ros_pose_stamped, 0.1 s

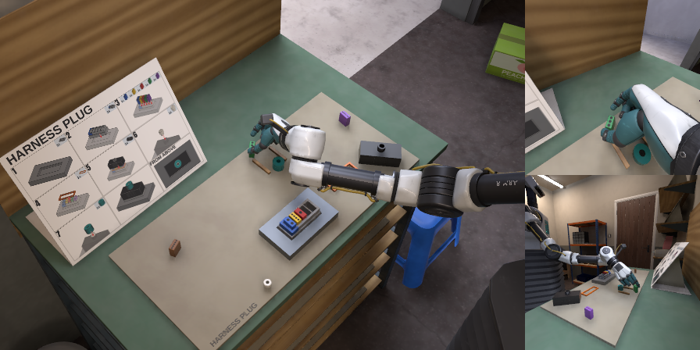R 594 -587 58, 63 -8 -77, -12 -99 0, 25, tips 15 19 124, 15 75 126, 6 43 74, -10 40 66, -22 39 59. Base. Camera 589 401 1247, -1 -60 -80, -100 1 1
pose: {position: {x: 0.5938, y: -0.5870, z: 0.0585}, orientation: {x: 0.940, y: -0.055, z: 0.336, w: 0.021}}
gripper: {position: 0.0254}
thumb: {thumb_x: 0.0154, thumb_y: 0.0188, thumb_z: 0.1242}
index: {index_x: 0.0151, index_y: 0.0752, index_z: 0.1256}
middle: {middle_x: 0.0063, middle_y: 0.0431, middle_z: 0.0736}
ring: {ring_x: -0.0099, ring_y: 0.0401, ring_z: 0.0659}
little: {little_x: -0.0217, little_y: 0.0393, little_z: 0.0591}
base: {forward: 0.0000, left: 0.0000, turn_left: 0.000}

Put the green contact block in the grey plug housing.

pose: {position: {x: 0.5930, y: -0.5871, z: 0.0492}, orientation: {x: 0.940, y: -0.055, z: 0.336, w: 0.021}}
gripper: {position: 0.0258}
thumb: {thumb_x: 0.0153, thumb_y: 0.0189, thumb_z: 0.1242}
index: {index_x: 0.0151, index_y: 0.0750, index_z: 0.1256}
middle: {middle_x: 0.0063, middle_y: 0.0432, middle_z: 0.0734}
ring: {ring_x: -0.0099, ring_y: 0.0403, ring_z: 0.0654}
little: {little_x: -0.0216, little_y: 0.0393, little_z: 0.0592}
base: {forward: -0.0001, left: 0.0000, turn_left: 0.000}
